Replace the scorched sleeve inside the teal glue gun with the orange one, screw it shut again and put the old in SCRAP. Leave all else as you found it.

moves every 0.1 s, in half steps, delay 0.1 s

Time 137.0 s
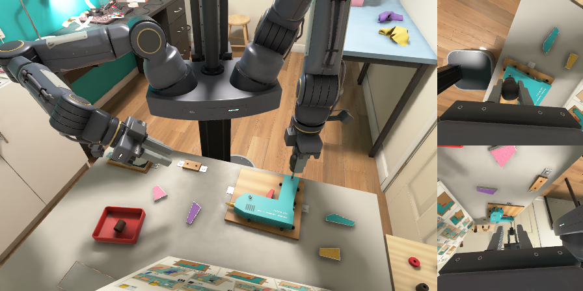C544 R467617359578562504495500600030e366575411 L550631362501600498490499400031e557505403

L500504500500618500500
L500504500500616500500e541514499
L500504500499618502500
L500504500499620502500
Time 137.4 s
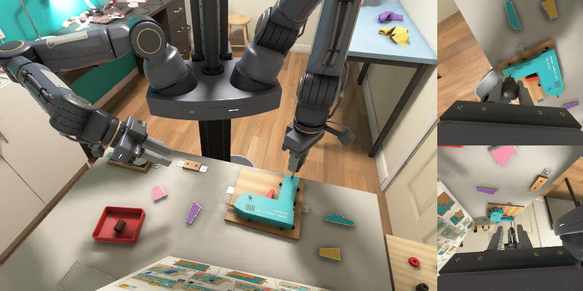C544 R467617359578562504495500600030e366575411 L549631361500600499419499441031e566507404

L500502500499612502500
L500494503499572502500
L502486501500520500500
L502486501500456500500e479486507
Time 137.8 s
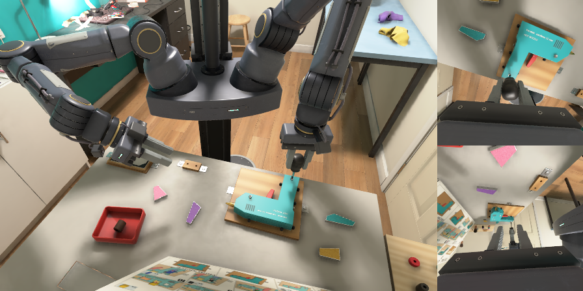C544 R467617358578562504495500600030e366575411 L549631361498600499400498508031e574510404

L502492501500406500500
L502496504500382500500
L503496502500374500500
L503496502500374500500
